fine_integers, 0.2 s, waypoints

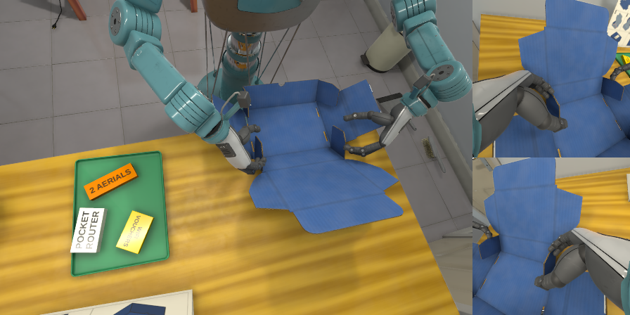R 538 -136 916, -30 73 -61, 89 -1 -45, 62, tips 15 8 124, 21 85 125, 4 85 125. L 549 117 916, -37 -70 -61, -89 7 45, 62, tips 15 -9 125, 21 -85 125, 4 -86 125. Base. Camera 719 -303 1449, -28 19 -94, 23 97 12
53821,-13574,91575,-17456,-14108,-3174,6242,1522,776,12448,2138,8499,12542,442,8536,12519,54871,11725,91569,16763,-14798,2615,6178,1501,-872,12468,2145,-8542,12547,374,-8558,12521,0,0,0

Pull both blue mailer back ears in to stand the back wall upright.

52009,-13485,91440,-17555,-14513,-3601,6253,1532,795,12511,2065,8516,12545,342,8531,12517,53030,11728,91437,16810,-15203,3101,6216,1516,-851,12463,2100,-8525,12547,348,-8562,12524,-8,-6,-1
